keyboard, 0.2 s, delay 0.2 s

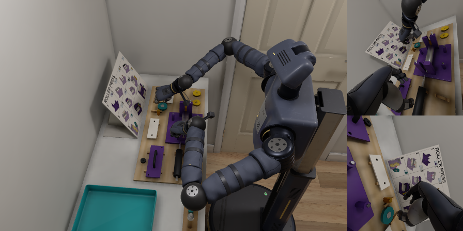R -69 1221 1237, -14 88 45, -95 0 -30, 18, tips 15 24 124, 15 70 125, 7 44 74, -9 40 66, -21 39 59. L 34 1161 934, 0 100 0, 64 0 -77, 47, tips 15 -16 125, 24 -78 126, 6 -77 126, -10 -40 66, -22 -39 59. Base. Camera 2147, 0 73 68, 100 0 0

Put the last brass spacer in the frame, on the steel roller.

R> a4 f9 e1 x1
